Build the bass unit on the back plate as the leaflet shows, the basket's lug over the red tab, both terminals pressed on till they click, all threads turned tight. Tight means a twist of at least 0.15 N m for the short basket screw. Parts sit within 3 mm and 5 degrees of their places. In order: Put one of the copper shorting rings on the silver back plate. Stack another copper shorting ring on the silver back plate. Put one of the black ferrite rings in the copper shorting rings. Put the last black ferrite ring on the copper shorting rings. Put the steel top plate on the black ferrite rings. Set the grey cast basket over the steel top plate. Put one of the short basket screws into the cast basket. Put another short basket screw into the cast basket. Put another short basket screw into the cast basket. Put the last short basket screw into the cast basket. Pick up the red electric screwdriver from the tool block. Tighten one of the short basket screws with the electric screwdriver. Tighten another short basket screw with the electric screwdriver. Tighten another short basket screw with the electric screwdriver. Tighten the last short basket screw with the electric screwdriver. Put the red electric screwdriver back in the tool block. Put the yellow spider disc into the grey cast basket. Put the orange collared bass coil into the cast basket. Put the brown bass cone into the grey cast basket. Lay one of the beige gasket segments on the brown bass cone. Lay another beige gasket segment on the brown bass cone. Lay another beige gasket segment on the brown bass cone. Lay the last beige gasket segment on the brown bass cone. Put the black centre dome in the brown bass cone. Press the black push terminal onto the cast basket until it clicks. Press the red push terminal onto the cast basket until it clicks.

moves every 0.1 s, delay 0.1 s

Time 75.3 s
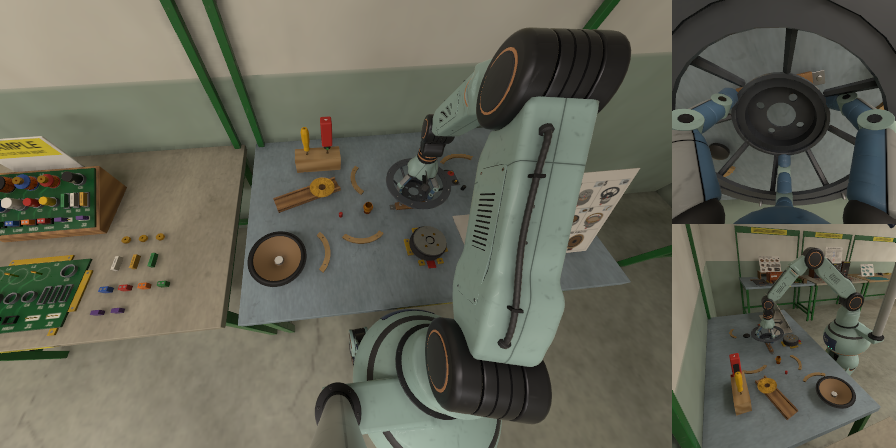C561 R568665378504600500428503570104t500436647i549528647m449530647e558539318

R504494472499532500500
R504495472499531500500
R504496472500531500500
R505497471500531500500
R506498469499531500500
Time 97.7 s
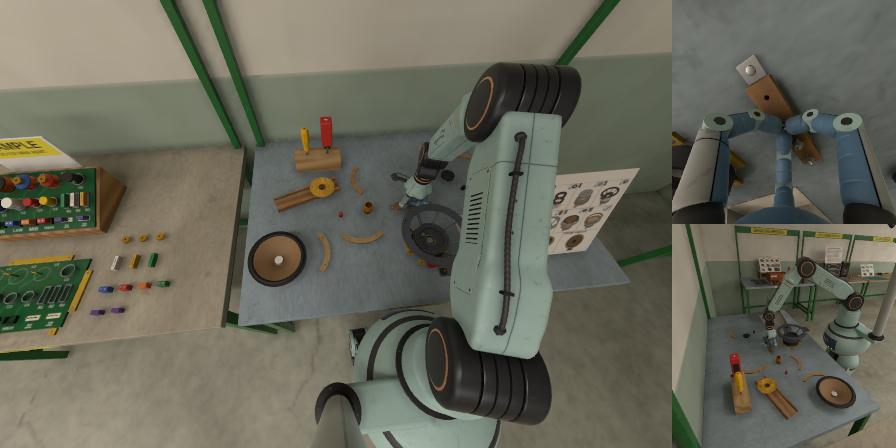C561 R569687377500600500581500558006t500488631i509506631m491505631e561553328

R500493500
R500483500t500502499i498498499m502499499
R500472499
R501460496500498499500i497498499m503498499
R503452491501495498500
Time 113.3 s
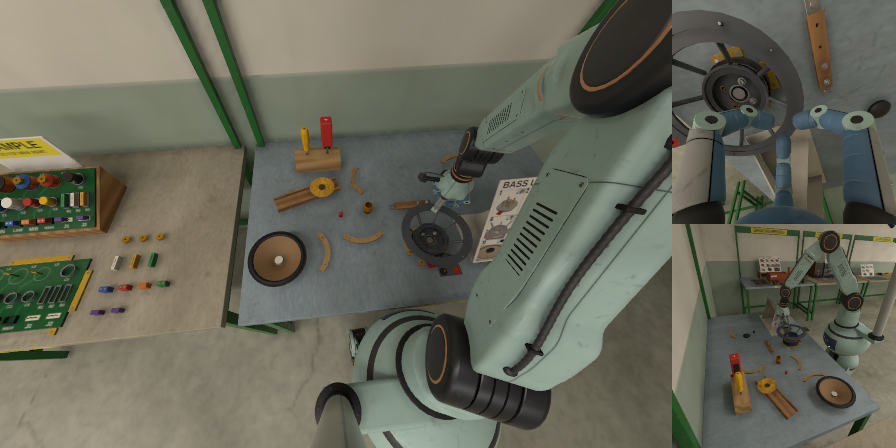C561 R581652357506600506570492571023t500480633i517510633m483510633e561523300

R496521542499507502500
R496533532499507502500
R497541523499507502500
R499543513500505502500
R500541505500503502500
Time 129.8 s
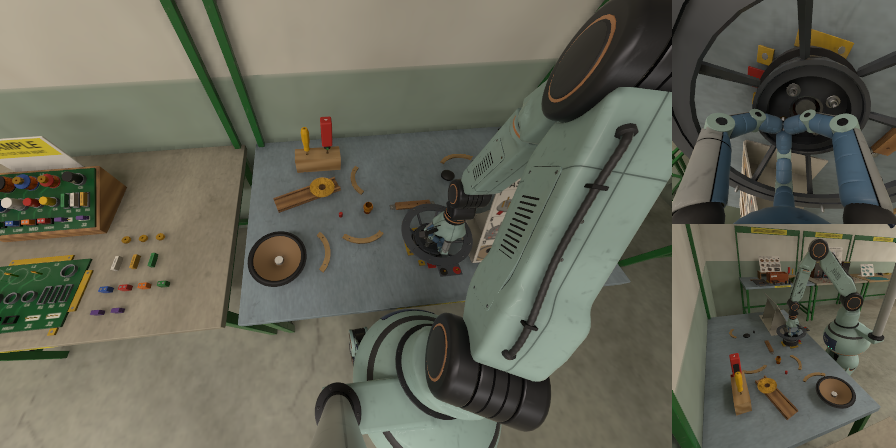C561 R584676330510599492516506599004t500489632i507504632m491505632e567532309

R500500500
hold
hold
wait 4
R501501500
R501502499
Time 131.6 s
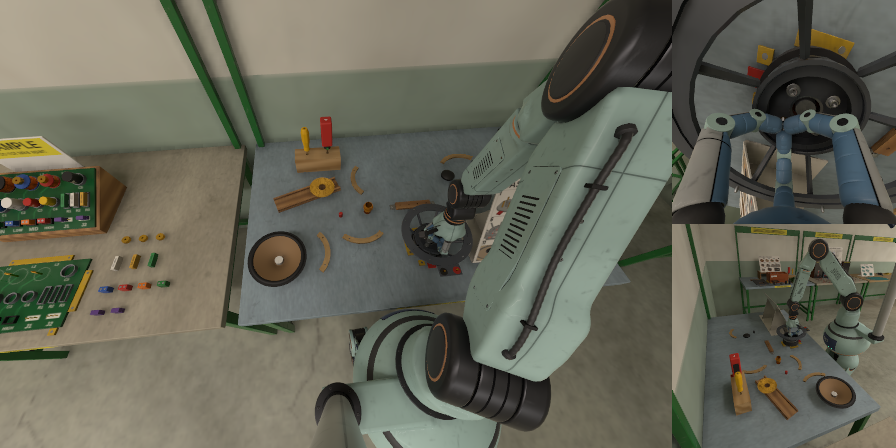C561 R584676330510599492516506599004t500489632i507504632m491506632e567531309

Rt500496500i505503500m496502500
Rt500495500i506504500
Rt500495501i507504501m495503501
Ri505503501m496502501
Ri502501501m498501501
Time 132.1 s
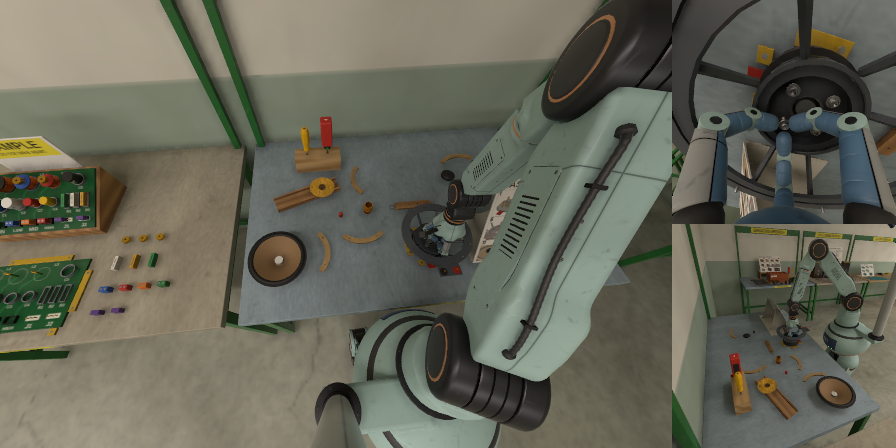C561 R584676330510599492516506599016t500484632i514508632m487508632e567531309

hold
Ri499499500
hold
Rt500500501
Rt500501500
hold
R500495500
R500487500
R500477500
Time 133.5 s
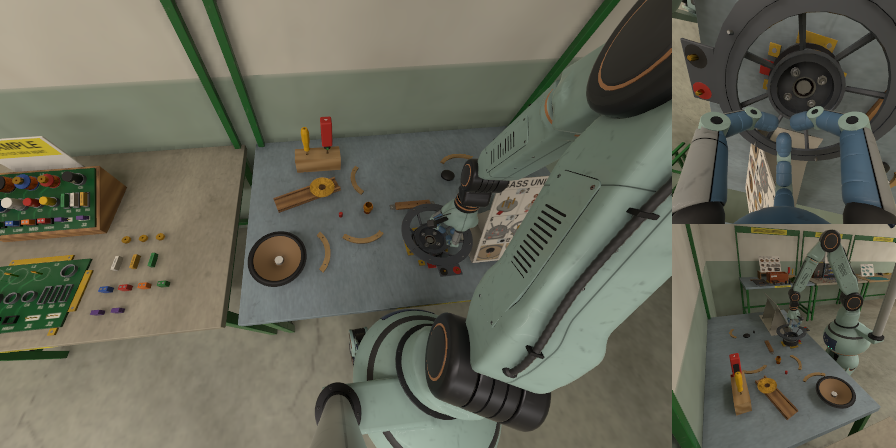C561 R584657330510599493516506599016t500484633i514508633m486508633e562520294

R500490501
Rt500499500
hold
hold
hold
Rt500496504i503502504m496502504
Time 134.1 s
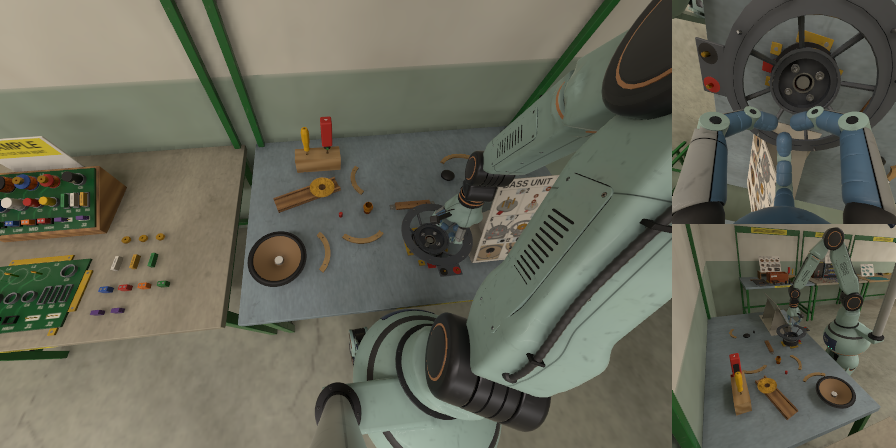C561 R584655330509599492516506599016t500484633i514508633m487508633e561518292

Rt500482512i518510513m482510513
Rt500459516i539523516m461522516
Rt500445511i550529510m450529510
Rt500454502i538522502m462522502
Rt500472497i523514497m476514497
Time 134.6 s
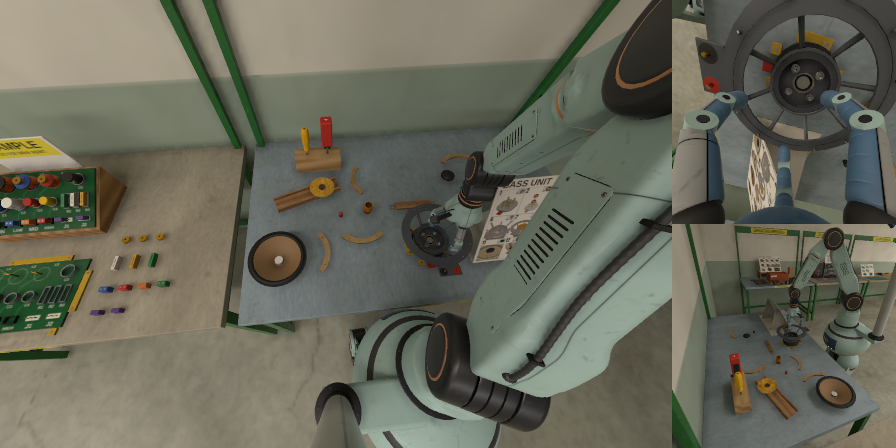C561 R584655330509599492516506599126t500429649i561535649m439535650e561518293

hold
hold
R500492500t500501500i500499499m501499499
R500484500t500515500i490494500m510494500
R500482500t500513500
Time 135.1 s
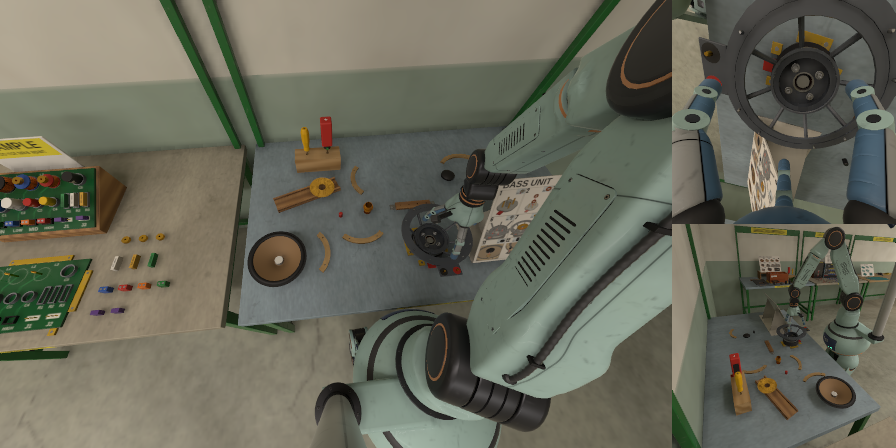C561 R584652330509599492516506599142t500419647i569540647m431540647e561518291

R500485500t500511499i491495499m509495499
R500492500t500505499i492495499m508495499
Rt500504500i491495500m509495500
R500500500t500505500i490494500m510494500
Rt500506500i489494500m510494500
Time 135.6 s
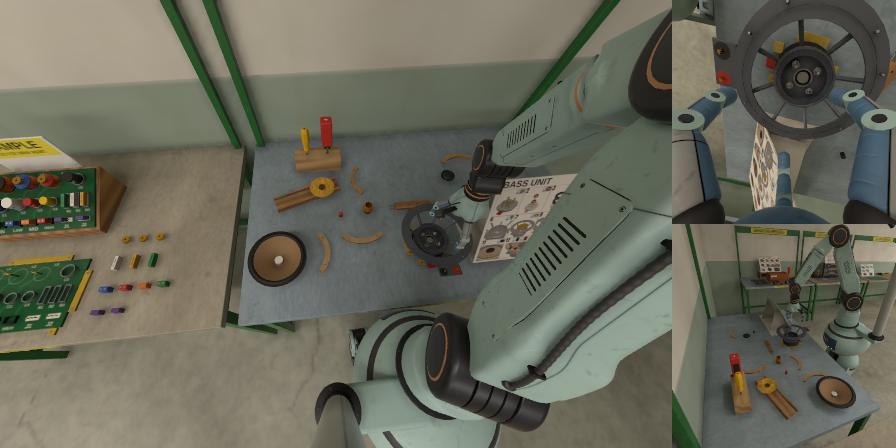C561 R584647330509599492516506599108t500436647i552530647m447530647e559515287

Rt500507500i490494500m510494500
Rt500508500i490494500m510494500
Rt500508500i496498500m504498500
Rt500508500i496498500m504498500
Rt500508500
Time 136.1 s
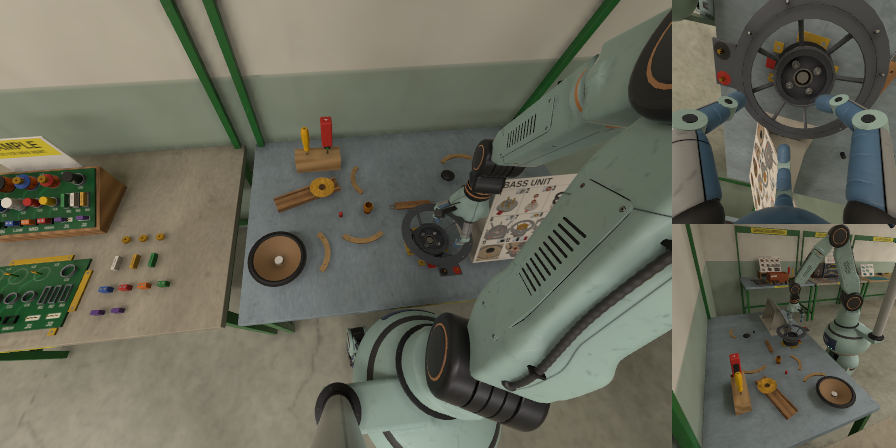C561 R584647330509599492516506599083t500447647i541524647m458524647e559515287

Rt500498500i497498500m503498500 B500501500
Rt500502500i492495499m508495499 B501504500
Rt500501500i499499500m501500500 B501510500
Rt500507499i496498499m504498499 B502516500
Rt500501500i503502500m497502500 B503522500
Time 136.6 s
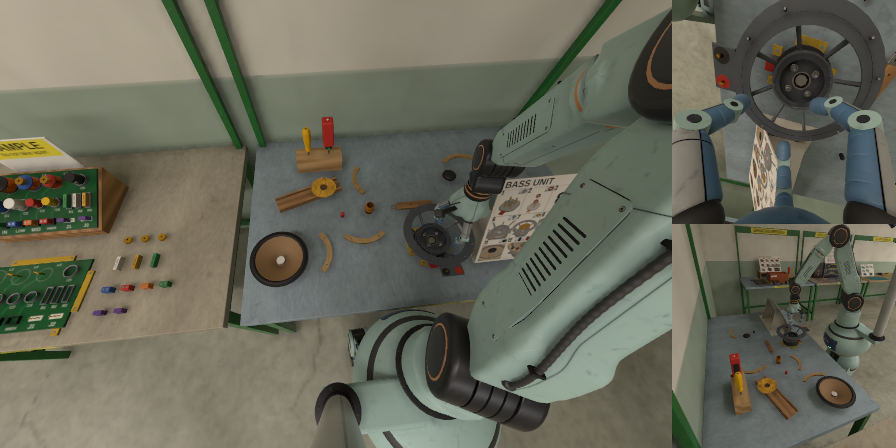C561 R583647330509599492516506599073t500451647i536521646m463521646e560515287

Rt500503500i503502500 B503527500
B504530500
B504533500
B504534501
B504535501
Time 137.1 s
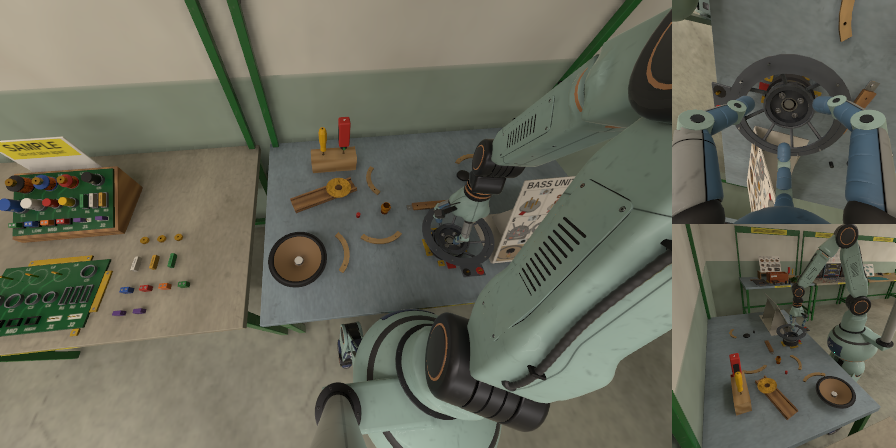C561 R584647330509599492516506599074t500455647i539523646m461523646e559515287

B505535500
B505533500
B504531500
B503528500
B503523500
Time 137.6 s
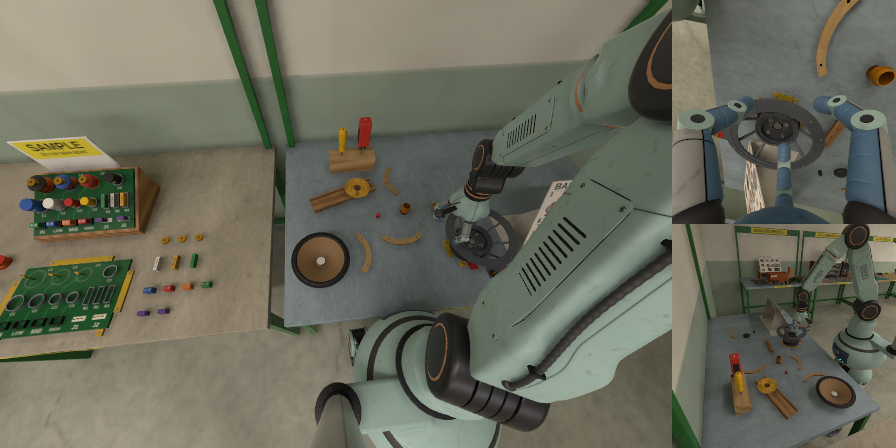C561 R584647330510599492516506599074t500455647i539523646m461523646e561515286

B502518500
B502512500
B501506500
hold
hold
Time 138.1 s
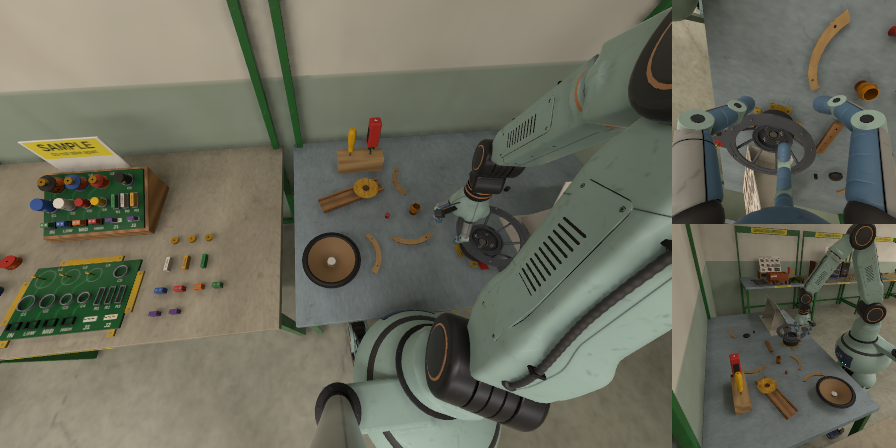C561 R584647330510599492516506599074t500455647i539523646m461523646e560515287

R496498509
R490495520501499500500
R484492532502498500500
R481490540503497501500
R479489543503497501500
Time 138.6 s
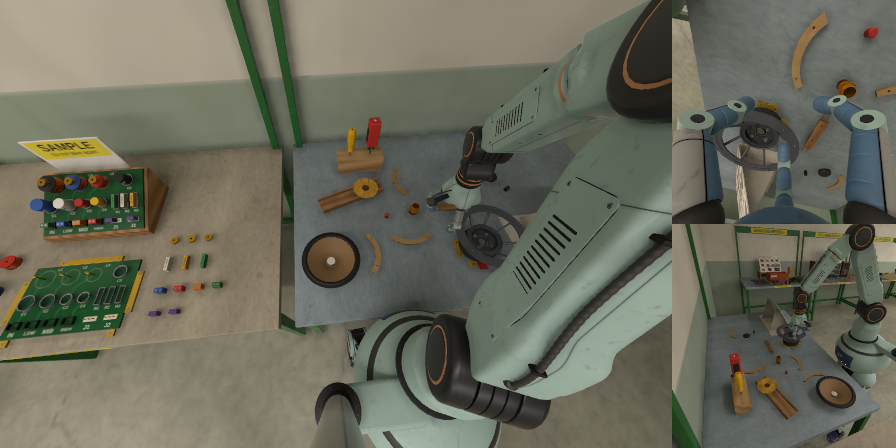C561 R579644341510599495514504599074t500455647i539523646m461523646e558516289

R478488544503497501500
R477487546504497502500
R478487546504497502500
R478487546504496502500
R478488546505496501500
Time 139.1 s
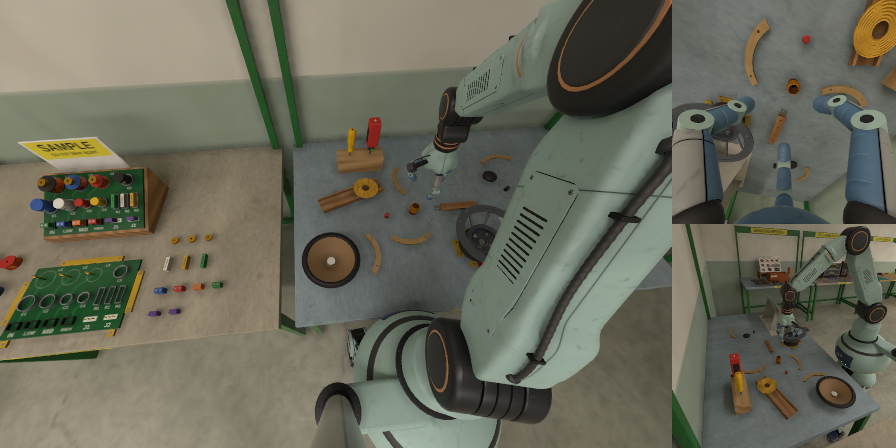C561 R565637368507600501507498600074t500455647i539523646m461523646e553521299

R478488545505496501500
R478488545504496502500
R478488546504497502500
R478488546505497502500
R478489546505496502500
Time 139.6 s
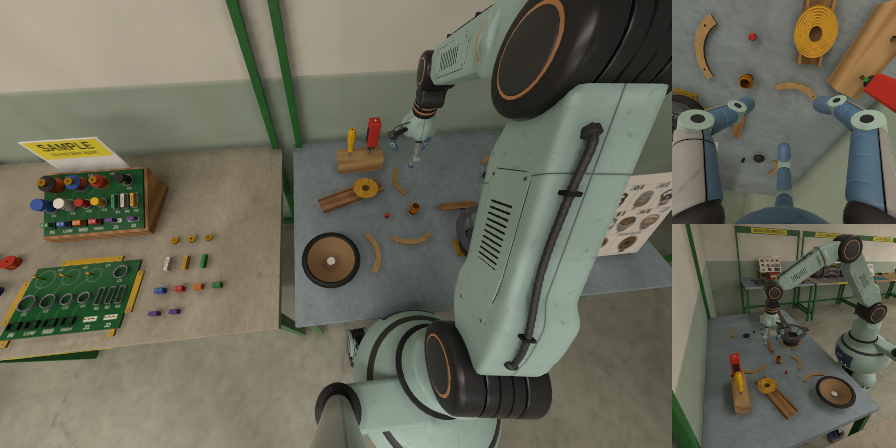C561 R552630394504599509501491600074t500455647i539523646m461523646e549530310

R478489545504496502500
R477490546504497502500
R478491546505497502500
R478492546504497501500
R478494545504497501500
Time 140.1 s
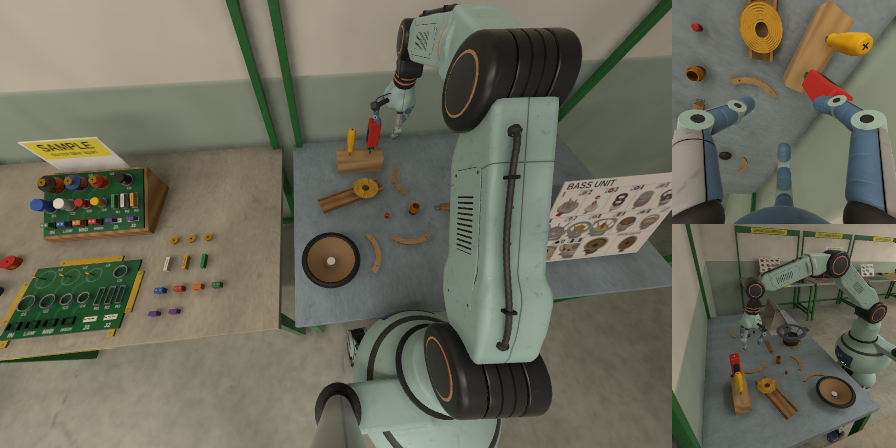C561 R540624419500599515495485599074t500455647i539523646m461523646e545546324

R481498541504497501500
R485502533503498501500
R490507521502499501500
R495510510
R499507504
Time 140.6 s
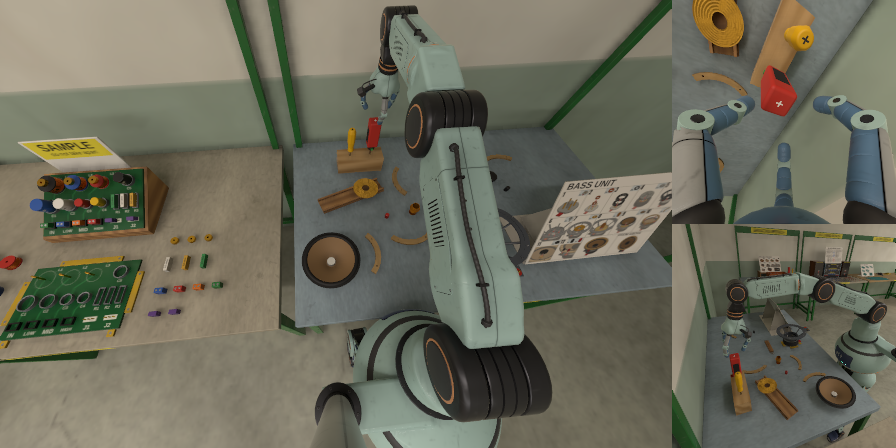C561 R533626433498598519492481598074t500455647i539523646m461523646e542567335

hold
hold
hold
R500509496
R499519493500499500500
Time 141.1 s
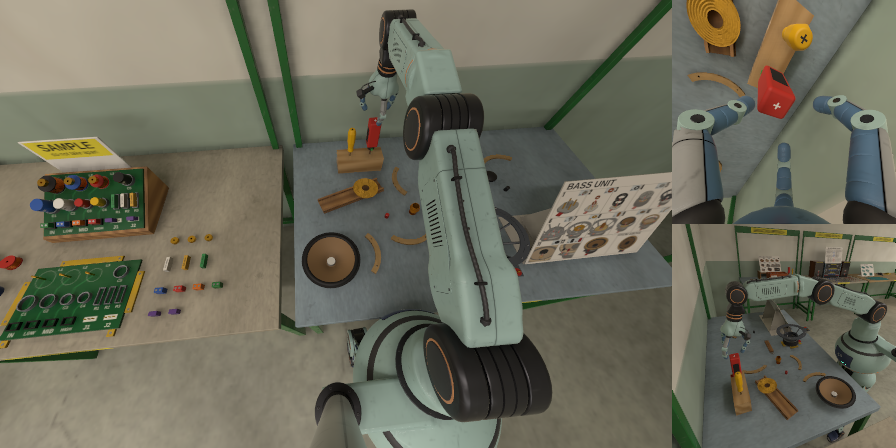C561 R533628433498598519492481598074t500455647i539523646m461523646e542566334

R499527495499499500500
R500533498
R500536500499499500500
R500536500499499500500
R500532500
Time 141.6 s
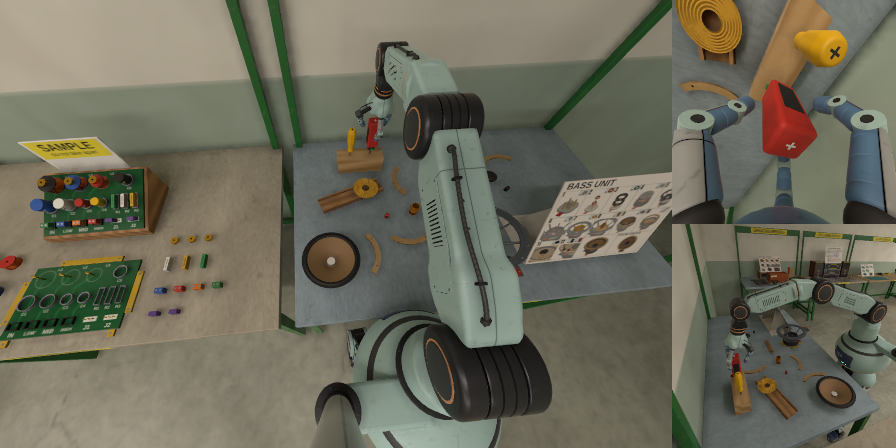C561 R532646432498598517490482598074t500455647i539523646m461523646e541569336

R500529500
R500521500499500500500
R500513500
R500506500
hold
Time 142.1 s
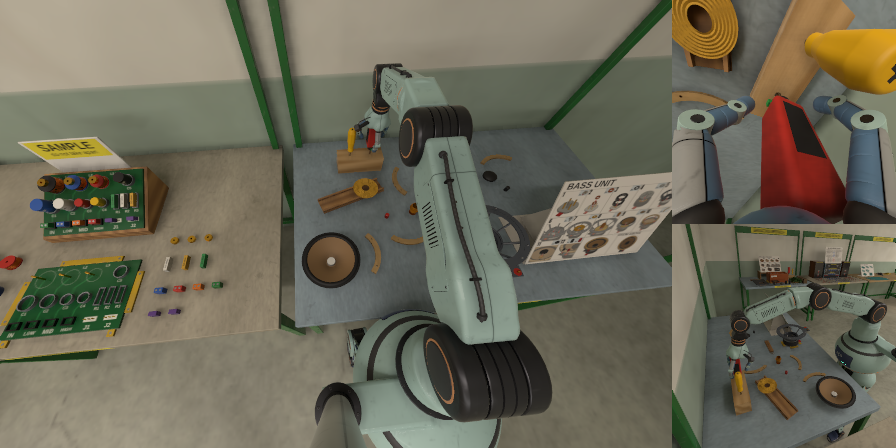C561 R532656432498599516490484598074t500455647i539523646m461523646e541574337

hold
Rt500505500i496498500m504497500
hold
Rt500505500i496498500
Rt500505500i496497500m504498500
Rt500505500i496497500m504498500
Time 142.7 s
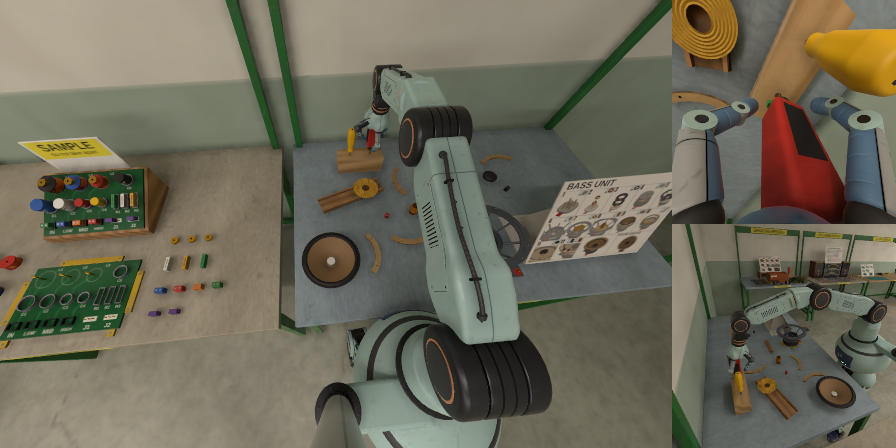C561 R532656432498599516490483598066t500459647i536521646m464520646e541574337

Rt500505500i496498500m504498500
Rt500505500i496498500m504498500
Rt500505500i496498500m504498500
Rt500505500i496498500m504498500
Rt500505500i496498500m504498500
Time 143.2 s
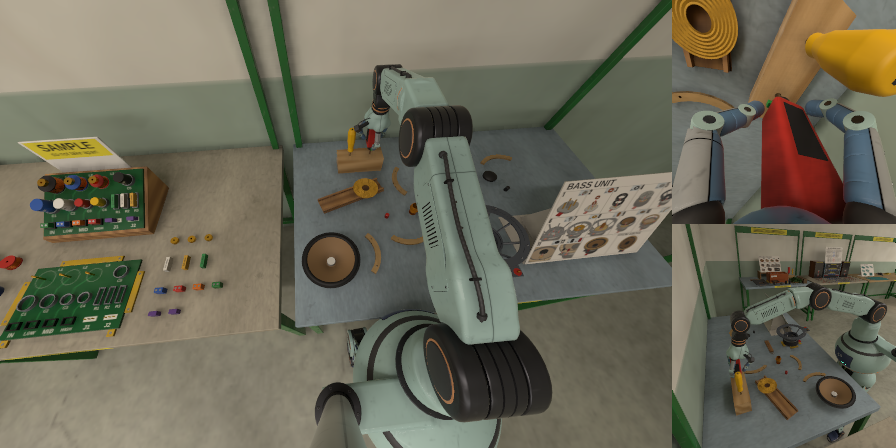C561 R532656432498599516490483598052t500468647i530517646m470517646e541574337

Rt500505500i496498500m504498500
Rt500505500i496498500m504498500
Rt500505498i494496498m506496498
Rt500514494i481489492m518489492
Rt500523489i471483484m529483484
Rt500524488i469482482m531482482
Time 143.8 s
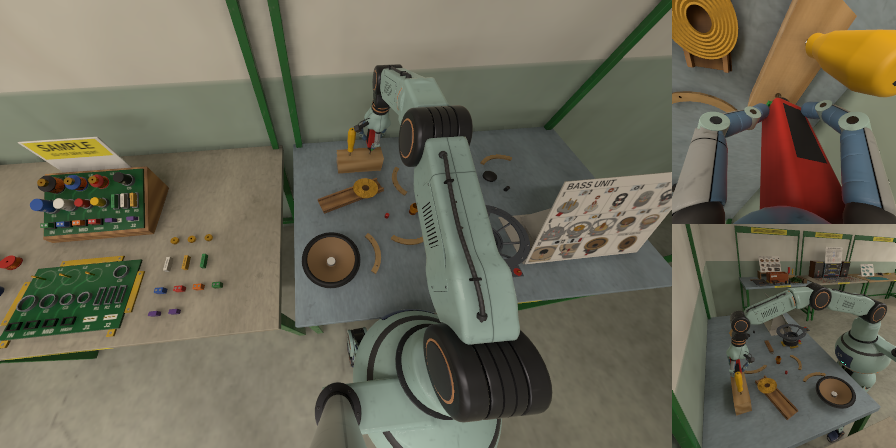C561 R532656432498599516490484598041t500474646i526514646m474514646e541574337

Rm530484483
Rm530484483
Ri470484483
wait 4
R499498501
hold
hold
hold
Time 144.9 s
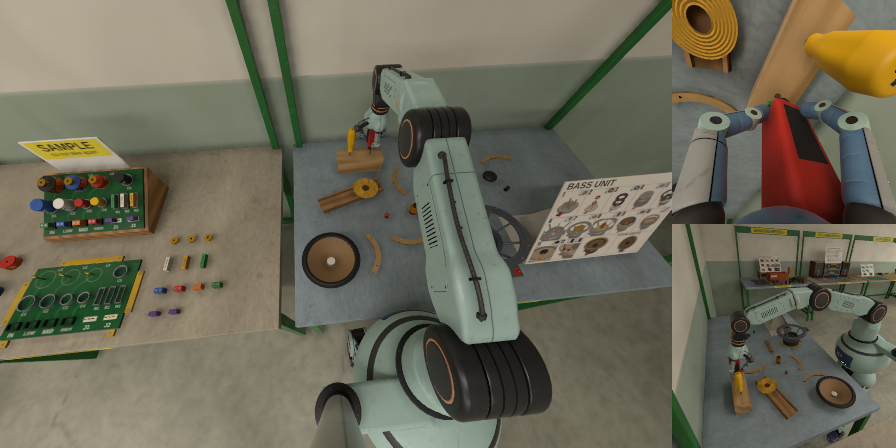C561 R532656432498599516490484598041t500474645i526515646m474514646e541575337

R500490500
R500480500
R500468500
R500460500t500522490i469484483m531485483
R501461499
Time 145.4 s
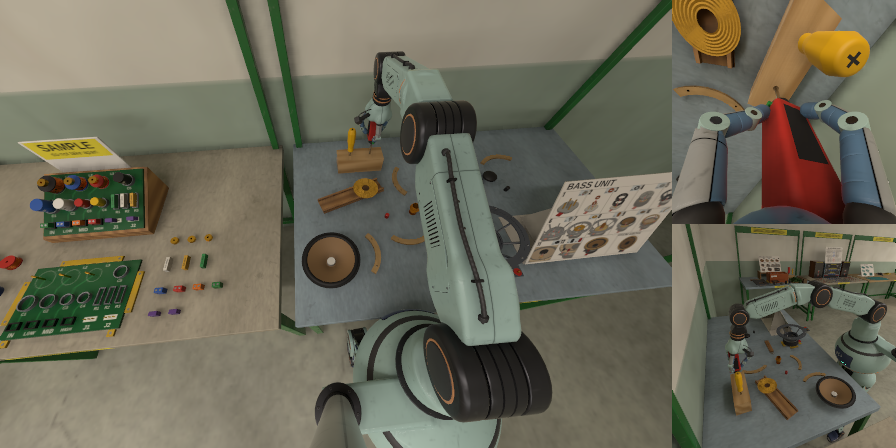C561 R532646432498599516490484598041t500474645i526515646m474514646e541571336

R503467496
R510474488
R519478479
R527481470
R531483464
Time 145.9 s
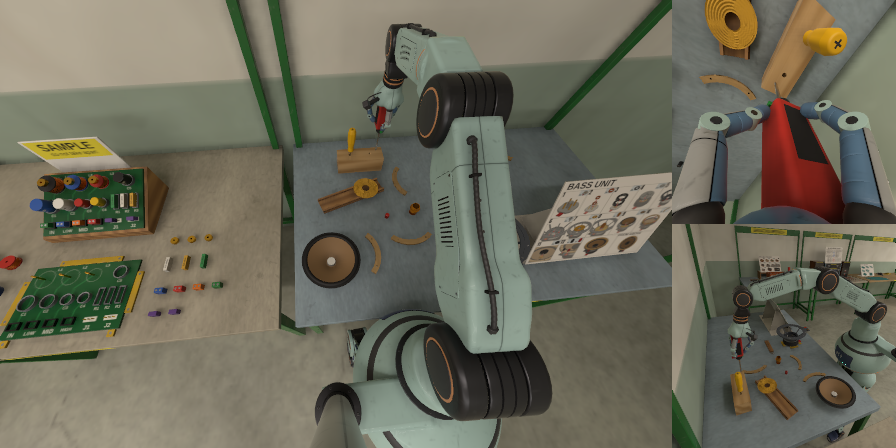C561 R538631425498599517490483598041t500474645i526515646m474515646e544557331

R534485461
R534487461500500500500
R534489461
R534490461
R535491461
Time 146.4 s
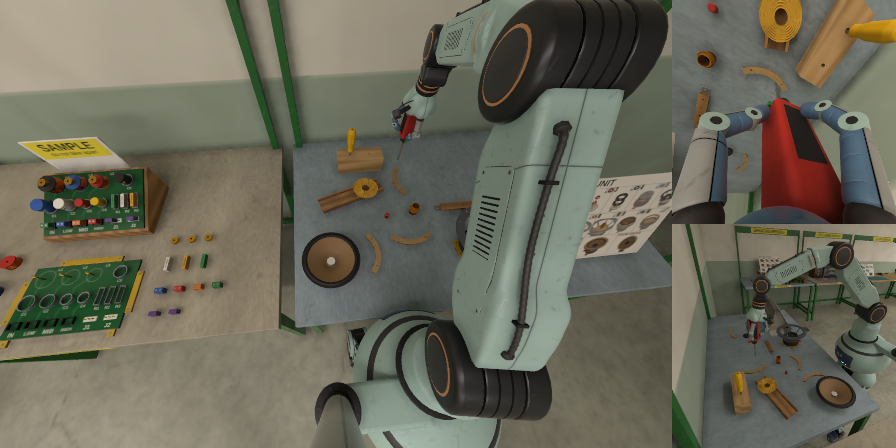C561 R558624402498598518490482598041t500474645i526515646m474515646e553531311

R535492461
R534493461500500499500
R535493461
R535494461i468485483
R534495461
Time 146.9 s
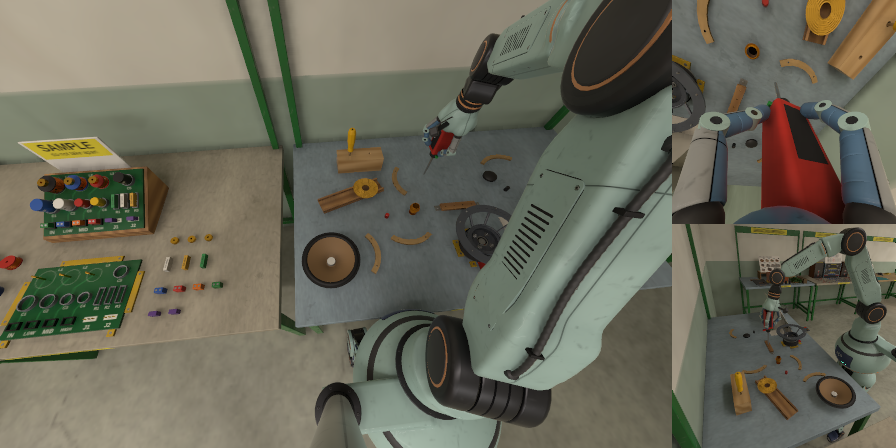C561 R578621381498598519490481598041t500474645i526515646m474515646e559519295

R535495461
R535496461
R535497461
R534498461
R534498461
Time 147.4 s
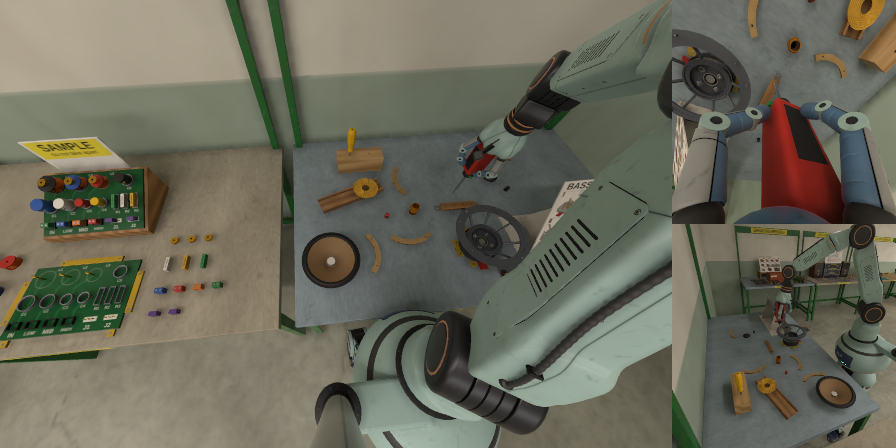C561 R597619360499598519490481598041t500475645i526515646m474515646e563514282

R534499461
R534502462i468485482m532486482
R532504464
R525506472
R518509481
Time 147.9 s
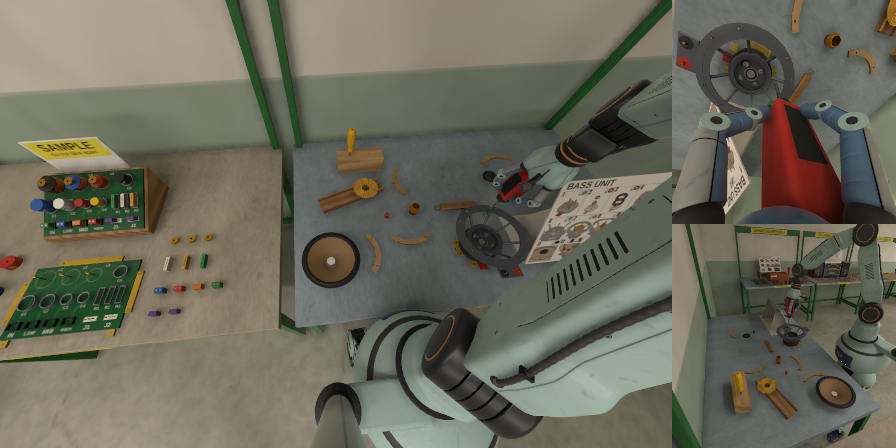C561 R614621340498598518490481598041t500475645i526515646m474515646e566512275

R510512490
R503514496
R500509499
hold
hold
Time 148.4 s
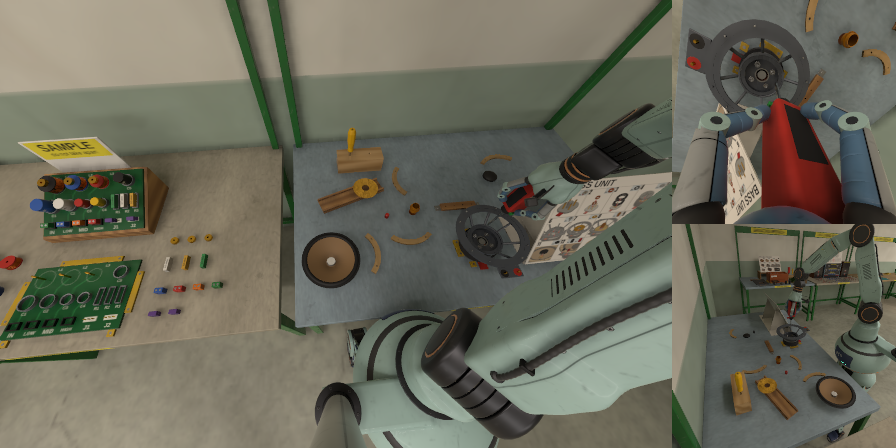C561 R617626337499598518490482598041t500475645i526515646m474515646e569513276

R500509500
R501520501
R501526501
R501524500
R500517500500500499500
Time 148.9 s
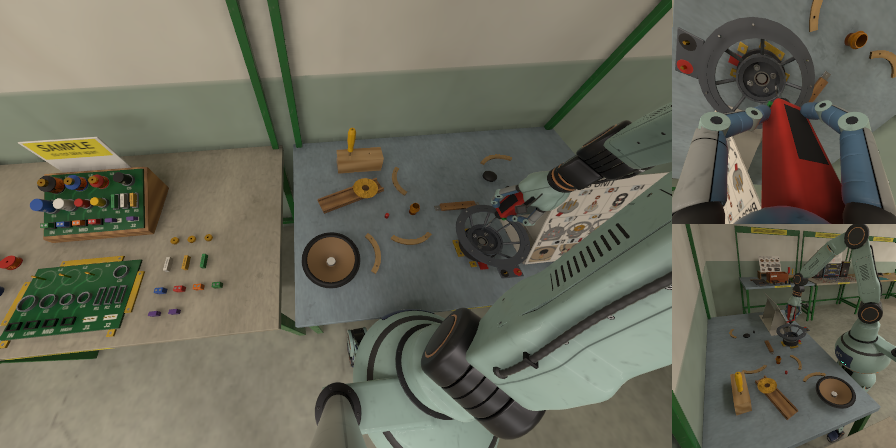C561 R617637338499598518490482598041t500475645i526515646m474515646e573516281

R500511500
hold
hold
R500499499
hold
